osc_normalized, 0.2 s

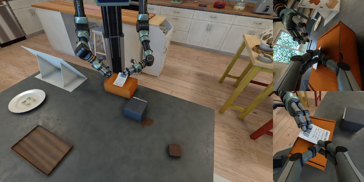R 499 -111 913, 19 64 -74, 96 -29 0, 0, tips 0 -3 144, 12 5 146, -12 6 146. L 480 -11 878, 22 -94 -28, -44 16 -88, 0, tips 0 7 144, 12 -3 146, -12 -6 146. Base. Camera 1261 -140 1469, -69 21 -69, 26 96 3

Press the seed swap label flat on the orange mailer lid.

[0.110, 0.150, -0.074, 0.167, -0.054, -0.013, 1.00, 0.000, 0.000, 0.000, 0.000, 0.000, 0.000, 0.000, 0.000, 0.000, 0.003, 0.006, 0.001, 0.000, 0.000, 0.000, 0.99, 0.000, 0.000, 0.000, 0.000, 0.000, 0.000, 0.000, 0.000, 0.000, 0.000, 0.000, 0.000]
